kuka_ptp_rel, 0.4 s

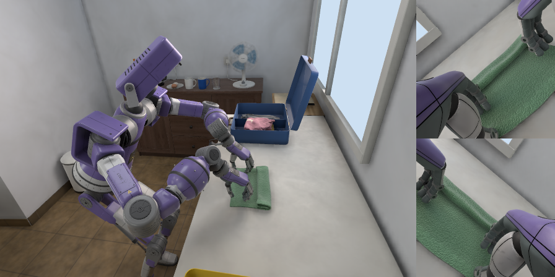R joints 96 43 -68 117 43 -80 57, 535 -97 33, -1 0 -100, 98 20 -1, 30, tips 15 24 124, 21 70 125, 4 70 126, -13 70 121. L joints 98 38 -73 117 39 -84 66, 527 66 23, 0 0 -100, -99 14 0, 32, tips 15 -23 125, 21 -70 125, 4 -71 125, -13 -71 122. Torso joints 341. Base. Camera 631 -801 690, -24 84 -49, 97 23 -7

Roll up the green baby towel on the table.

R: GRIP(30.1)
L: PTP_REL {A1 -0.70, A2 0.19, A3 -0.27, A4 0.00, A5 -1.07, A6 0.71, A7 0.17}
L: GRIP(32.4)
